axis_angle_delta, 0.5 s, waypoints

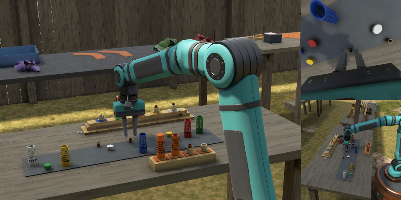R 694 223 44, 0 0 -100, 0 100 0, 24. Camera -786 497 634, 93 -22 -30, -24 -97 -3

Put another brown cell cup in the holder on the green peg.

position: 0.0 0.1 -2.0
